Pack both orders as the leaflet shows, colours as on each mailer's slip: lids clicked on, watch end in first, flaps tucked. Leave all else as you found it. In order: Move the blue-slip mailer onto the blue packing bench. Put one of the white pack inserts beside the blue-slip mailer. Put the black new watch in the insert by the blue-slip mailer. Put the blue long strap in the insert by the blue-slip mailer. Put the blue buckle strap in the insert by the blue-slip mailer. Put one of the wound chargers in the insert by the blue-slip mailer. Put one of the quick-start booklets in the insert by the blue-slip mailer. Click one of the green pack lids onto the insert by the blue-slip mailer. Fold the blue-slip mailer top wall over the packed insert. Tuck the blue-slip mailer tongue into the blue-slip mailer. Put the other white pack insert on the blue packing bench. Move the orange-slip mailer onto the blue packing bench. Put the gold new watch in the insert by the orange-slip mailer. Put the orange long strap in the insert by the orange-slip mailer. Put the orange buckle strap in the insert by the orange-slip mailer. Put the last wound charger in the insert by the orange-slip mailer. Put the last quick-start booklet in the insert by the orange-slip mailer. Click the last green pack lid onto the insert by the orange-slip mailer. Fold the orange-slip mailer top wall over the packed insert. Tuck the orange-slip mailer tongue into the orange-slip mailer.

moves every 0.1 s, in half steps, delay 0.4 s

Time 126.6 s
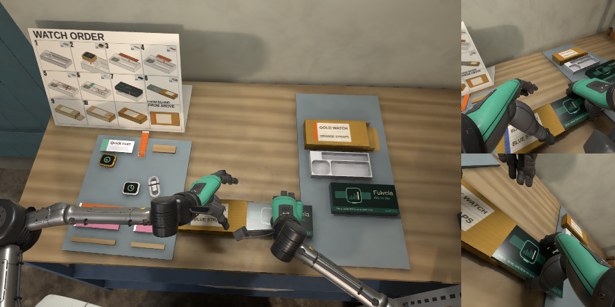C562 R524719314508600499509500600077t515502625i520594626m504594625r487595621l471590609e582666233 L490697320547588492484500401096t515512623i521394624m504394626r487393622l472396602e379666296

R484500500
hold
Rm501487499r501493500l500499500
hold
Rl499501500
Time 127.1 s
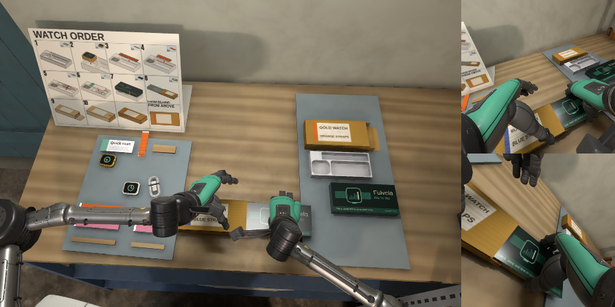C562 R523720314511599499508500600077t515502625i520594626m504594625r487594621l471591609e581668236 L490697320547588493484500401096t515512623i521394624m504394626r487393622l472396602e379666296

R497500501
R488500500
R477498500i500479500l500498501
R471498502
R468500503
R471500502502500501500
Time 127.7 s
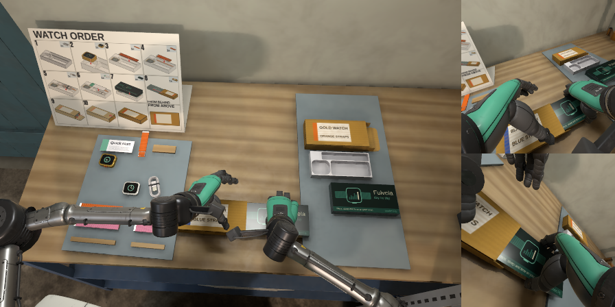C562 R522720314511599499508500600077t515502625i521594626m504594625r488595621l471592608e581668237 L490697320547588493484500401096t515512623i521394624m504394626r487393622l472396602e379666296

R474500501501500503500
R484500500
hold
hold
Rt500531498i500484501m501490500r500495500
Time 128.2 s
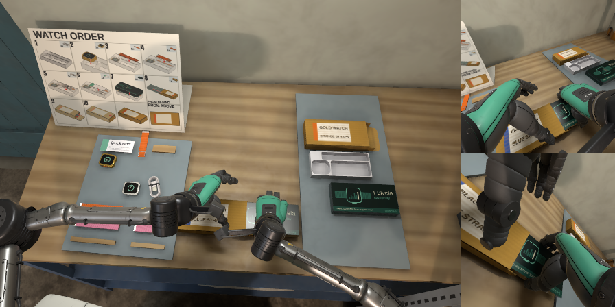C562 R514720315511599499508500600077t515502625i521594626m504594625r488594621l471591609e579671244 L490697320547588492484500401096t515512623i521394624m504394626r487393622l472396602e379666296

Rt500511501i500495501m500497500r500498500l499500500
Rt500499500i500501500m500501500r500501500l500501500
Rt500499500i500501500r500502500l500502499
Rt500499500i500502500m500502500r500502500l500502499
Rt500499500i500502500m500502500r500503500l500503499
Rt500494500i500505500m500506500r500505500l500507497
Rt500492500i500506500m500506500r500506500l501507497
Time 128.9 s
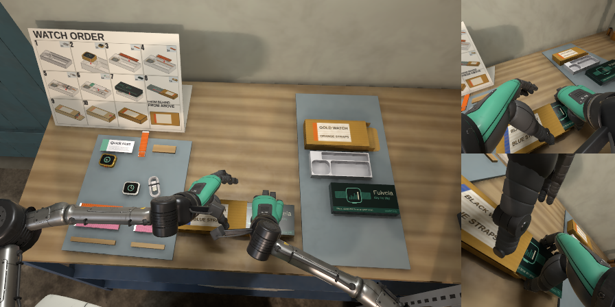C562 R512720315509600499508500600081t516500625i521595626m504595625r488595621l471591609e578672245 L490697320547588492484500401096t515512623i521394624m504394626r487393622l472396602e379666296

Rt499495500i500503500m500503500r500503501l500508497
Rl500507497
R498498499i500499500 L498504499
R498490499 L490530497
R501478498 L482558495
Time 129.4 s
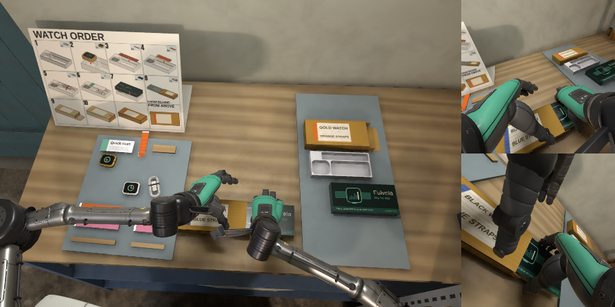C562 R512720315510600499508500600096t516492624i521603625m504602625r488602621l473595607e578672245 L490697320547588492484500401096t515512623i521394624m504394626r487393622l472396602e379666296

R514462499500500507500 L485566494
R528452500499500513500 L491560495e489524491
R549462498499500522500 L495550497
R566478497499500530500 L498542499
R575488494501500535500 L501534498
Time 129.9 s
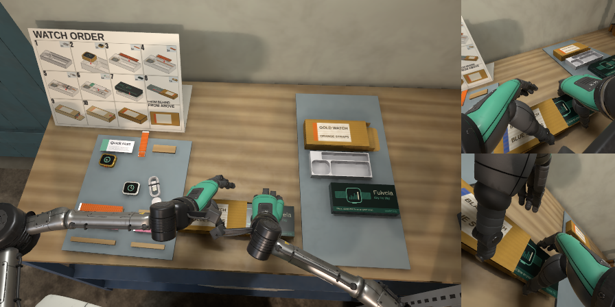C562 R512718315509600499508500600093t515492624i521597627m504602625r488602622l472601604e578671245 L488704319547588492484500401096t515512623i521394624m504394626r487393622l472396602e376670295

R569488496502500533500 L501524498
R542490499501500522500 L500512500
R515496502500500507500 L499504502
R502500501
hold
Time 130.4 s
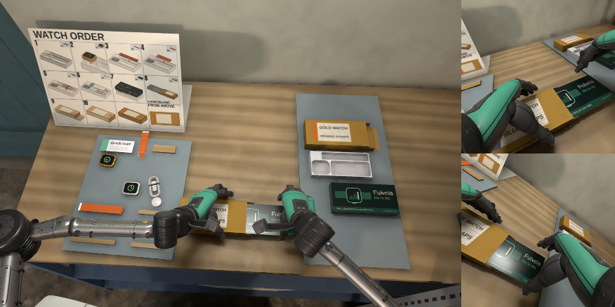C562 R527709314484599500508502600092t515492624i521597627m504602625r488602622l472601604e583662224 L487718318547588492484500401096t515512623i521394624m504394626r487393622l472396602e375676293

hold
hold
Ri499505499m500493500r500498500
Rt500498499i497506498m500471493r499481499l500492503
Rt500497499i495507498m501449472r500451484l503464504
Rt500496499m501454457r502444459l507442484
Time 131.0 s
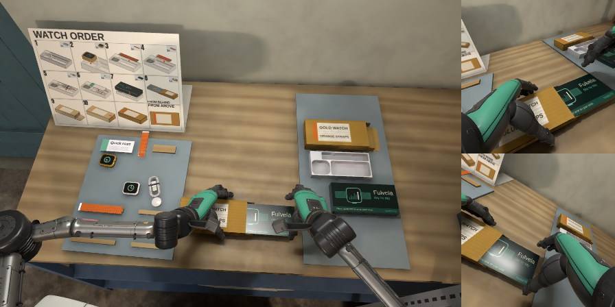C562 R530708314478598500508502600092t515492624i521597627m504602625r488602622l472601604e583659217 L487719319547588492484500401096t515512623i521394624m504394626r487393622l472396602e375677293

Ri497503499m504475462r503463448l506450458
Rm502493477l504477454
Rm500498493
Rm500499496r500500496l500501493
R503500499t500502501i500492502r500500498l500500497 Lt500497501i500507501m500503500r500503500l500501501
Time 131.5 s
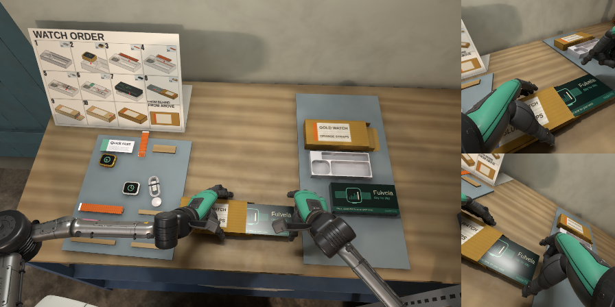C562 R530708314478598500508502600072t515489623i516604624m506547590r489545593l477550599e583659217 L487719319547588492484500401096t515512623i521394624m504394626r487393622l472396602e375677293

R520502498t500508501i500487502m500500498 Lt500495501i500509501m500505499r500505500l500503502
R537504496t500512501i500484501 Lt499500500i500508501m500504500r500505500
R542510494501502498500t500513501i500488500 Lt500502499i500506500m500505500r500505500
R535518495i500489500 Li500501500m500506500r500505500l500502501
R522526499i500495500 Lr500505500
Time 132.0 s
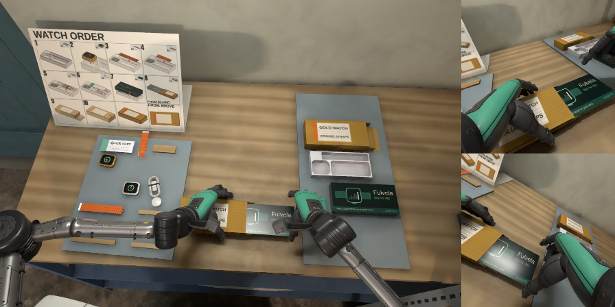C562 R531709314478598500508502600068t515489623i515601625m506543575r490540566l478539561e583659217 L487719319547588492484500401096t515511623i521399625m504395626r487395622l472396602e375677293

R508532498t500503498i500495500 Lm500505500r500505500
R500534500t500508499i500497500 L500502500m500505500r500505500
R497532498t500502500i500499500 L500504500m500505500r500505500
R497518498t501508500i501489499m500500498r500500499l501500499 Lt500497501i500501500m500501500r500505500l500501501
R498504499t500501500i500499500m500500499r500500501l501500500 Lt500479504i500509501m500503500l501505503
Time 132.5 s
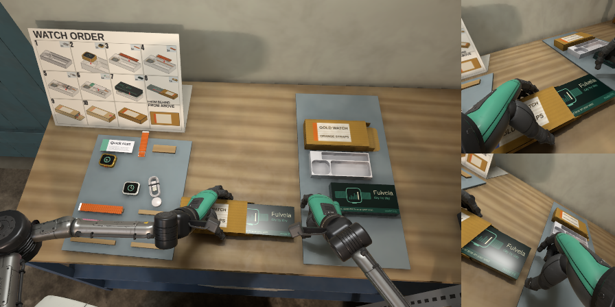C562 R539713313479598501509501600045t515504625i515583626m506544575r490540566l478539560e583657212 L487719319547588493484500401093t515512623i521404625m504404625r488403621l472400605e375677293

Rt500504500r500500501 Lt501463503i500516501m500507500r500504500l501509504
R500500500m500500501 Lt501453500i500521500m500512499r500506500l500501501
Li500521500m500513499r500507500
Lt498457499i500522500r500508500l500502501
hold
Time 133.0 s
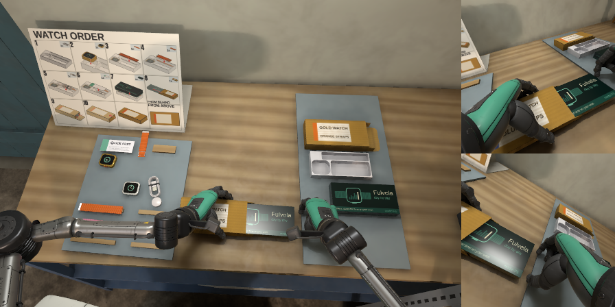C562 R539719313479598501509501600034t515511625i516577625m506544573r490540566l479539559e583657213 L487719319547588493484500401087t516509624i521406625m504407625r488408621l472402606e375677293

R500500500 L500502500498500499500r501508500
Lt497458499
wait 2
R488500505500498504500
R476502509499496509500 Lt496458499
R465502510502498513500
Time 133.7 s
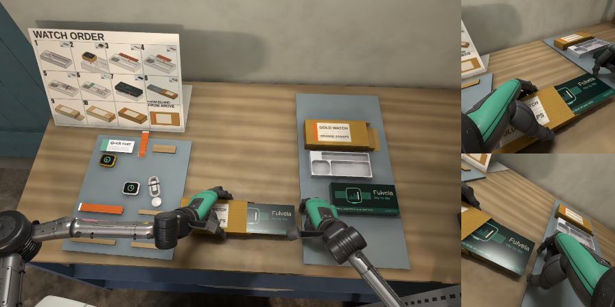C562 R539719313479598501509501600034t515513625i515580626m506544574r490540567l479539560e583657213 L487719319547588492484500401085t517506624i521406625m504407625r488409621l472402606e375677293

R455502506503500515500
R445504503501500519500
R438504504500500521500 Lt495458499m501513499l500502501
R436504503501500519500
R436504503502500517500
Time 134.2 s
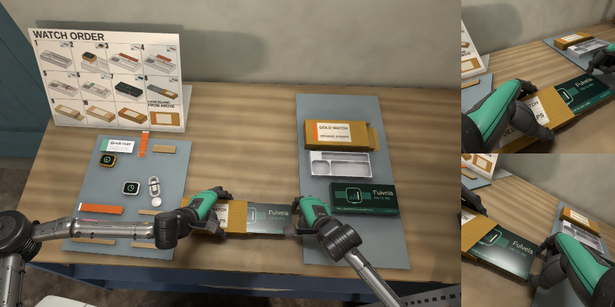C562 R533719315472596501507501600034t515513625i515580626m506544574r490540567l479539560e583659215 L487719319547588493484500401085t517506624i521406625m504407625r488408621l472402606e375677293

R435504504503500515500
R438502504502500513500 Lt494459499
R448500502500500507500
R461500503500500504500
R471500502501500503500
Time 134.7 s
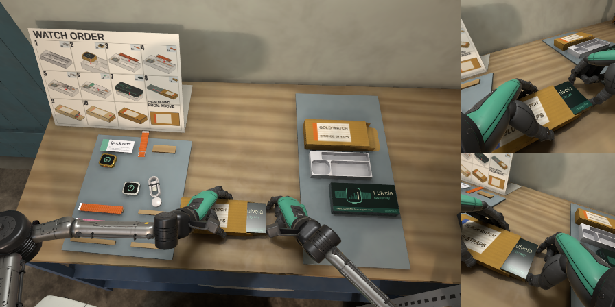C562 R516720316456590502507501600034t515513625i515580626m506544574r490540567l479539560e583662221 L487719319547588493484500401085t516506624i521406625m504407625r488408621l472402606e375677293

R481500501501500498500i500501500
R507498500500500484500
R530498496498500471500
R533498482497502473500
R524496470499506481500
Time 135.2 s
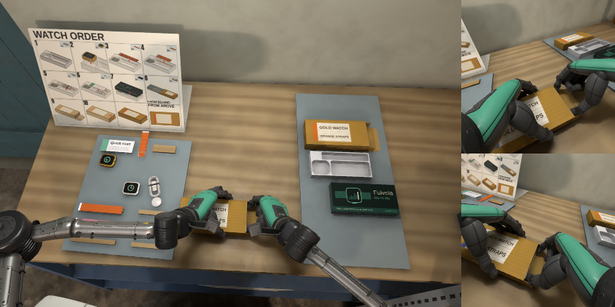C562 R505720317452587503507501600034t515513625i515579626m506544574r490540567l479539560e583667228 L487719319547588493484500401085t515506624i521406625m504407625r488408621l472402606e375677293

R511498476
R503500490499502497500
hold
hold
R499504497500502504500
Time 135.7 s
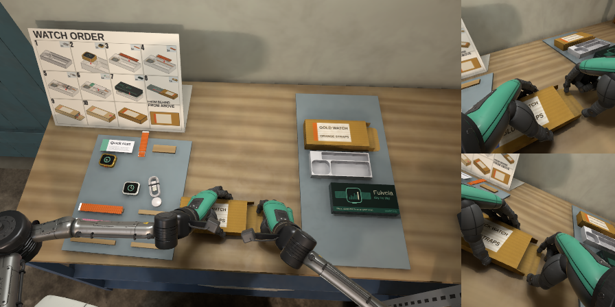C562 R511720312469595503510501600034t515513625i515580626m506544574r490540567l479539560e583665227 L487719319547588493484500401085t515506624i521406625m504407625r488408621l472402606e375677293

R497510494502504508500
R495514493501506510500 Lt497459500l499502501
R498514492500506512500
R498516492500506512500
R496520491501506510500i500498500
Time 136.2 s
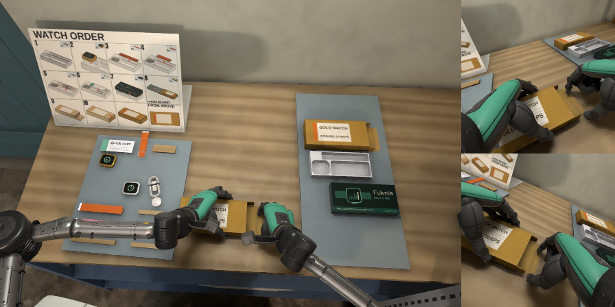C562 R511721311468595503511501599034t515513625i515580626m506544574r490540567l479539560e583665226 L487719319547588493484500401085t515506624i521406625m504407625r488408621l472402606e375677293

R495520493499504506500
R496520495496502502500
Ri500496500
Ri500495500
R495518497497502501500t501498500
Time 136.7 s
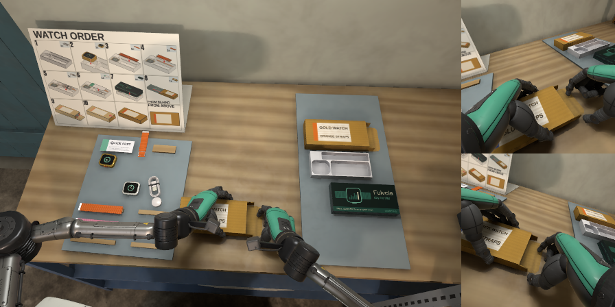C562 R510722310460591508516499599034t515515624i515583625m506544574r490540567l479539560e583663222 L487719319547588493484500401085t515506624i521406625m504407625r488408621l472401605e375677293

R494502494497506501500t501497500i499494500
R491488492498512499500
R489486498499520497500t500499500i499494500
R492492502500516500500i500501500
Rt500501500 Lt498460500m500513500r501508501
Ri501503500
